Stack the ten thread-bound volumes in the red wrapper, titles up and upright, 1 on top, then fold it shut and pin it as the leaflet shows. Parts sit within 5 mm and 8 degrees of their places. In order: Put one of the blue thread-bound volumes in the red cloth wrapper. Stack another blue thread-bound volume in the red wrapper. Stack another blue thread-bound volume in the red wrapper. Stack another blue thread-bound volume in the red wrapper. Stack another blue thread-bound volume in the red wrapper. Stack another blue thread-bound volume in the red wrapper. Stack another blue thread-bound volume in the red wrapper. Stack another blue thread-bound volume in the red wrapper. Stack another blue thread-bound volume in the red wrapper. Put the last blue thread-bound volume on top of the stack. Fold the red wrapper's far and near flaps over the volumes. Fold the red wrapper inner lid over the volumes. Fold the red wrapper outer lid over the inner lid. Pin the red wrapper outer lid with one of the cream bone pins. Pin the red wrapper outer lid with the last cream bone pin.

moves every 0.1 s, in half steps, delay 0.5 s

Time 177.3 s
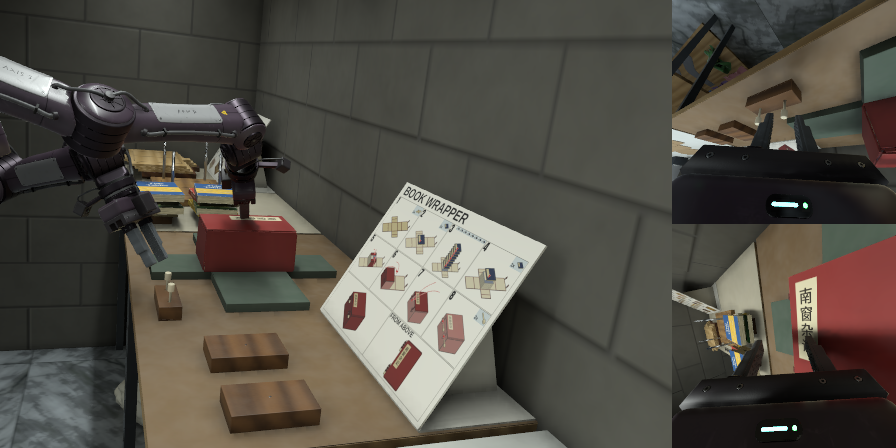C514 R456583598497569572523571434060e411532490 L428599526555582485527499596030e327580581

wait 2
L506512499498500501500
L514526496498500501496
L517526494
L514522496500500500494
L510516496
L506510499
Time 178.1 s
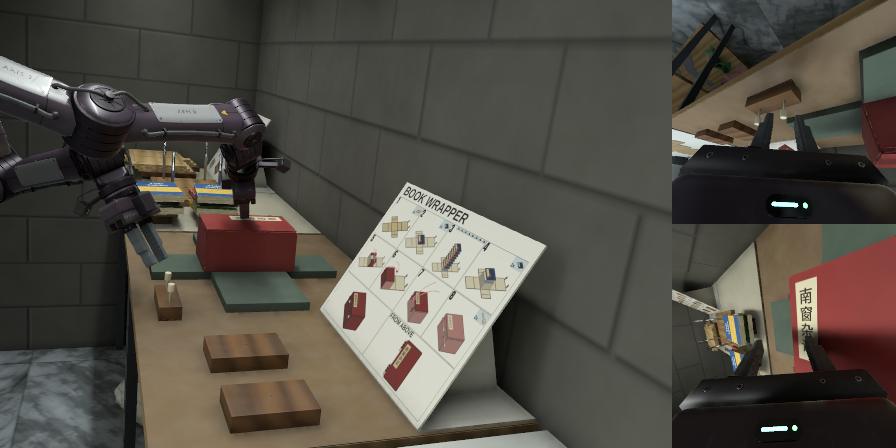C514 R456583598497569572523571434060e411532490 L428599526555582485527499596030e327580581

hold
hold
L497500499500500500476
hold
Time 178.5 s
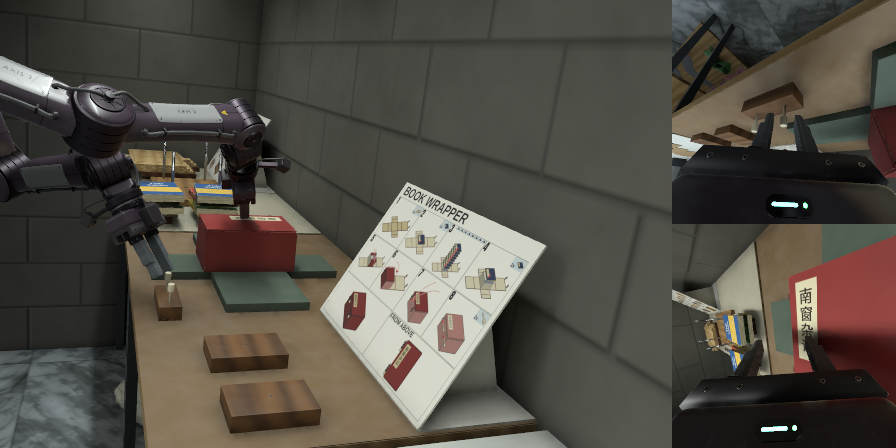C514 R456583598496569572523571434060e411532490 L431605525555582484527500596024e329578582

hold
hold
hold
hold
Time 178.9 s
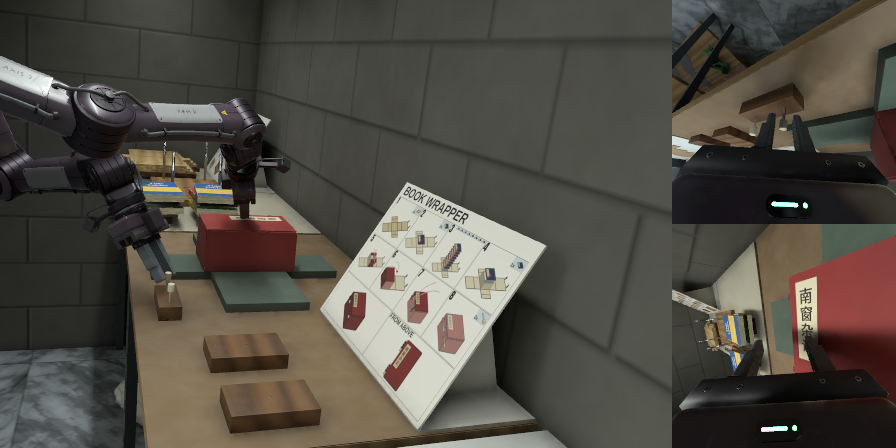C514 R456583598497569572523571434060e411532490 L432606525555582484527500596024e330578583

L498480501
L498458501
L499446498502500499500
L498444504503502498500
L494460520511508491500
